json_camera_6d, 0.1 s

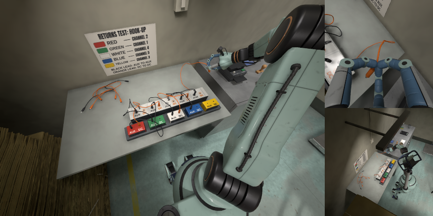R 290 -274 699, -61 -4 79, 64 -62 46, 0, tips 0 -12 132, 5 1 133, -5 2 132. Base. Camera 1503, 0 -53 -85
{"arm": {"position": [0.290, -0.274, 0.699], "rotation": [-0.474, -0.782, -0.404, 0.636, -0.622, 0.457], "gripper": 0.000, "thumb": [0.000, -0.012, 0.132], "index": [0.005, 0.001, 0.133], "middle": [-0.005, 0.002, 0.132]}, "base": [0.000, 0.000, 0.000]}

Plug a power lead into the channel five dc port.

{"arm": {"position": [0.279, -0.252, 0.674], "rotation": [-0.378, -0.764, -0.522, 0.655, -0.619, 0.433], "gripper": 0.018, "thumb": [0.000, 0.008, 0.116], "index": [-0.021, -0.012, 0.104], "middle": [0.020, -0.011, 0.105]}, "base": [0.000, 0.000, 0.000]}
